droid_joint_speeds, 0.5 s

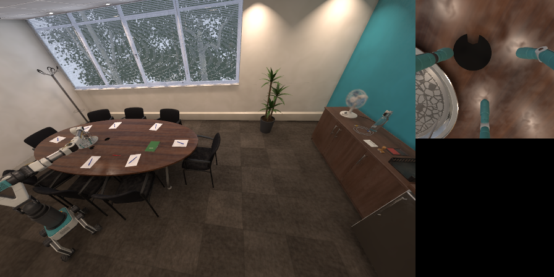R joints 66 87 -42 57 -97 97 34, 464 -745 61, 0 0 -100, -42 91 0, 104, tips 0 -58 199, 50 29 199, -50 29 200. Torso joints 167. Base. Camera -1958 -564 1298, 48 -60 -63, -82 -56 -9

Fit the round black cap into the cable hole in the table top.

[0.01, -0.07, 0.00, -0.13, -0.06, -0.03, -0.08, 0.43, 0.000, 0.008, 0.000, -0.007, -0.003, 0.000, 0.005, -0.004, 0.000, 0.000, 0.000, -0.002, 0.000]
